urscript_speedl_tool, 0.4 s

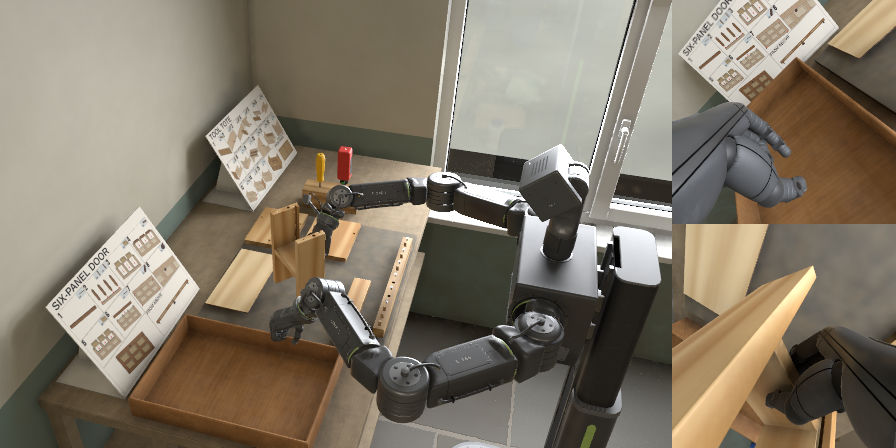R -80 1141 1422, -53 8 -84, 0 100 9, 9, tips 13 29 104, 19 51 105, 6 51 105, -9 36 47, -18 35 42. L -99 1151 1132, 0 100 -1, 96 -1 -28, 14, tips 13 -21 104, 13 -58 106, 5 -36 63, -9 -34 56, -18 -33 50. Base. Camera 2134, 1 58 81, 100 -2 0

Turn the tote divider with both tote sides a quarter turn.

speedl(in_tool([-0.007, 0.052, 0.001, 0.10, -0.05, 0.09]), a=5) # right
rq_move(255) # right
set_thumb([0.000, 0.000, 0.000]) # right
set_index([0.000, 0.000, 0.000]) # right
set_middle([0.000, 0.000, 0.000]) # right
set_ring([0.000, 0.000, 0.000]) # right
set_little([0.000, 0.000, 0.000]) # right
speedl(in_tool([0.000, 0.000, 0.000, 0.00, 0.00, 0.00]), a=5) # left
rq_move(212) # left
set_thumb([0.000, 0.000, 0.000]) # left
set_index([0.000, 0.000, 0.000]) # left
set_middle([0.000, 0.000, 0.000]) # left
set_ring([0.000, 0.000, 0.000]) # left
set_little([0.000, 0.000, 0.000]) # left
set_base([0.000, 0.000, 0.000])
